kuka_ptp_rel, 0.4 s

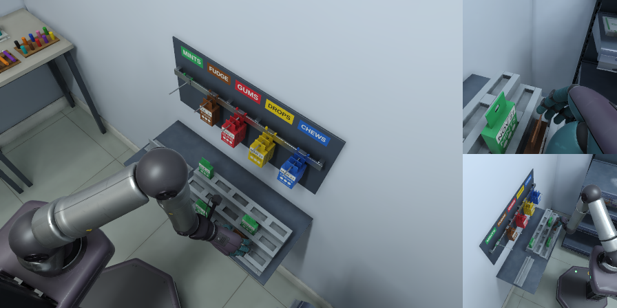R joints 53 59 6 117 25 -46 38, 374 -380 95, 53 -14 -84, -26 -97 0, 66, tips 15 7 124, 21 87 126, 4 87 126, -13 87 122, -27 89 109. Torso joints 792. Base. Camera 6 -471 1144, 52 20 -83, 42 -91 4

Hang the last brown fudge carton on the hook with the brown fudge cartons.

PTP_REL {A1 -0.09, A2 2.38, A3 -0.03, A4 -1.19, A5 -0.54, A6 -1.11, A7 0.56}
GRIP(51.0)
SET_thumb({thumb_x 0.1, thumb_y 3.2, thumb_z 0.0})
SET_index({index_x 0.0, index_y -3.8, index_z 0.0})
SET_middle({middle_x 0.0, middle_y -3.4, middle_z -1.0})
SET_ring({ring_x 0.0, ring_y -2.5, ring_z 0.0})
SET_little({little_x 0.2, little_y -3.8, little_z 0.4})
